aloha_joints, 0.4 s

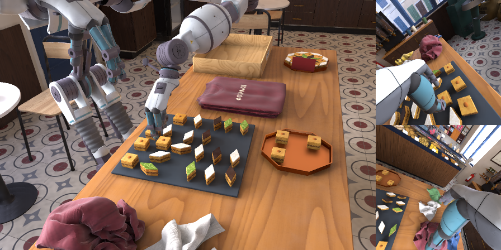R joints 25 109 11 127 -93 60 -134, 573 -391 406, 0 0 -100, 100 0 0, 119, tips 21 -14 152, 30 130 154, 6 130 155. L joints 109 27 -107 122 52 -45 40, 501 -147 83, 1 0 -100, -35 94 0, 28, tips 21 -24 154, 22 -92 155, 9 -54 93. Torso joints 479. Base. Camera 1122 -764 652, -53 65 -54, 79 61 -5
[1.899, 0.466, -1.872, 2.129, 0.910, -0.781, 0.702, 0.24, 0.021, -0.024, 0.154, 0.022, -0.092, 0.155, 0.009, -0.054, 0.093, 0.430, 1.908, 0.193, 2.222, -1.618, 1.051, -2.341, 1.00, 0.021, -0.014, 0.152, 0.030, 0.130, 0.154, 0.006, 0.130, 0.155, 0.479, 0.000, 0.000, 0.000]

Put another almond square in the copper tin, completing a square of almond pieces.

[1.833, 0.373, -1.841, 2.174, 0.785, -0.899, 0.853, 0.24, 0.021, -0.024, 0.154, 0.021, -0.092, 0.155, 0.009, -0.054, 0.093, 0.433, 1.908, 0.195, 2.222, -1.617, 1.051, -2.341, 1.00, 0.021, -0.014, 0.152, 0.030, 0.130, 0.154, 0.006, 0.130, 0.155, 0.478, 0.000, 0.000, 0.000]
